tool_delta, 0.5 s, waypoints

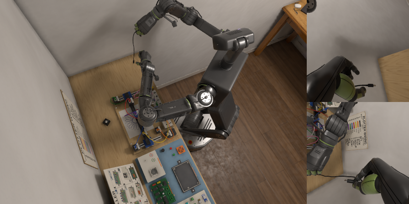R -50 959 822, -51 81 30, -51 0 -86, 0, tips 14 40 125, 16 52 126, 6 44 68, -10 41 61, -22 40 55. L -54 1190 793, -61 70 37, -51 1 -86, 23, tips 15 -20 124, 15 -73 126, 6 -43 74, -10 -40 66, -22 -39 60. Base. Camera 1424, 3 92 38, 100 -3 0

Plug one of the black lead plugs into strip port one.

R500500500t501507498i501493498m500500500r500500500l500500500 L502520497500500500499i500500500m500500500r500500500l500500500 B500500500
